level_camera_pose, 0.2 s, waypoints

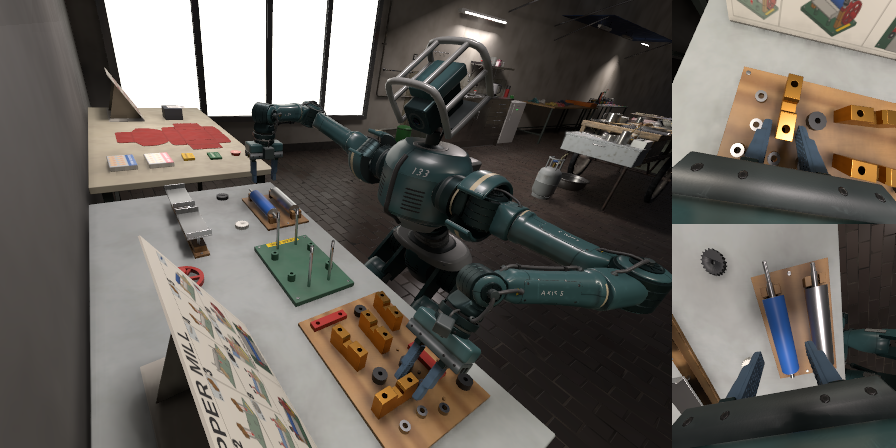R -201 401 1017, -1 100 1, 83 0 56, 58. L 184 491 353, -44 85 -30, -55 0 83, 33. Base. Camera 522, 5 48 88, 99 -11 0
R450600504499600501583500556058 L546623338456585470445500583033 B500500500

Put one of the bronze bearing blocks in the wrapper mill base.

L546623338456585470445500583002
